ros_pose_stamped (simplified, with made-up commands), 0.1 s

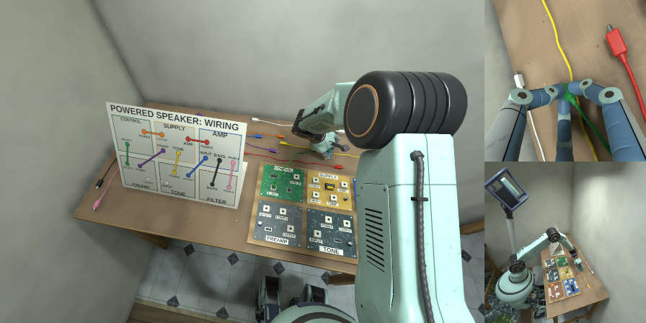R 582 -21 20, 32 -55 -77, -39 66 -64, 7, tips 0 -9 145, 13 6 146, -12 5 145. Base. Camera 43 224 677, 53 11 -84, 20 -98 0
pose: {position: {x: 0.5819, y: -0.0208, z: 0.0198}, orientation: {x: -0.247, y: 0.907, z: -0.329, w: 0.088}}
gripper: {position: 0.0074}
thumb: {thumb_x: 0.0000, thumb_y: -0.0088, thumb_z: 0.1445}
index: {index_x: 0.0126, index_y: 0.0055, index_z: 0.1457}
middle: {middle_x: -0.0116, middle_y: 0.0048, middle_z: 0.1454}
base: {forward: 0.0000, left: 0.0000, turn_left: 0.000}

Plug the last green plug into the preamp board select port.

pose: {position: {x: 0.5742, y: -0.0130, z: 0.0398}, orientation: {x: -0.242, y: 0.917, z: -0.304, w: 0.088}}
gripper: {position: 0.0000}
thumb: {thumb_x: 0.0000, thumb_y: 0.0009, thumb_z: 0.1391}
index: {index_x: -0.0051, index_y: -0.0031, index_z: 0.1352}
middle: {middle_x: 0.0057, middle_y: -0.0029, middle_z: 0.1349}
base: {forward: -0.0002, left: 0.0001, turn_left: 0.000}
